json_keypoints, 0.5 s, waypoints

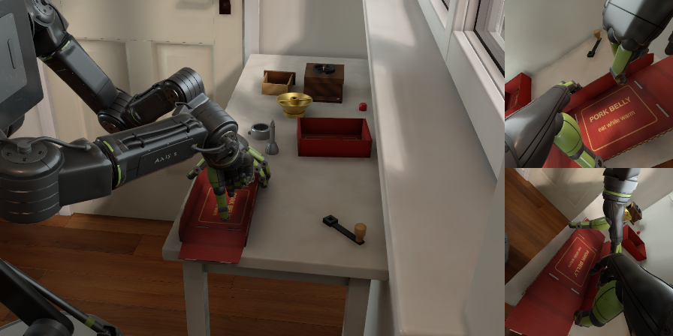R 523 -14 69, 11 -5 -99, -5 100 -6, 48, tips 13 4 124, 15 90 124, 6 44 74, -10 40 66, -22 39 59. L 495 116 31, -5 -16 -99, -100 -5 6, 96, tips 16 31 111, 21 -125 111, 4 -126 112, -13 -127 107, -28 -119 91. Base. Camera 719 -895 663, -14 85 -50, 99 17 0
{"right": {"points": [510.3, -7.3, 188.1, 524.6, -47.6, 71.0, 521.5, 19.7, 66.9], "thumb": [13.1, 4.0, 123.6], "index": [14.9, 89.5, 123.6], "middle": [6.1, 43.6, 74.4], "ring": [-9.7, 40.0, 65.7], "little": [-21.7, 39.0, 59.4]}, "left": {"points": [500.9, 134.6, 148.9, 437.2, 112.8, 33.9, 552.9, 118.2, 27.2], "thumb": [15.7, 31.5, 111.3], "index": [21.2, -125.4, 111.0], "middle": [4.1, -125.9, 111.7], "ring": [-12.8, -126.8, 107.4], "little": [-28.4, -118.8, 90.6]}, "base": [0.0, 0.0, 0.000]}

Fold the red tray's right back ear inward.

{"right": {"points": [564.0, -69.3, 168.7, 586.7, -112.6, 54.1, 583.9, -45.3, 48.0], "thumb": [13.2, 4.0, 123.6], "index": [14.8, 89.7, 123.8], "middle": [6.1, 43.6, 74.5], "little": [-21.8, 39.1, 59.6]}, "left": {"points": [500.4, 134.9, 146.9, 436.8, 112.8, 31.9, 552.4, 118.4, 25.3], "thumb": [14.7, 31.3, 110.8], "index": [21.2, -125.5, 110.1], "middle": [4.1, -126.9, 111.7], "ring": [-12.9, -127.4, 107.2], "little": [-29.0, -118.0, 91.5]}, "base": [0.1, -0.4, 0.000]}
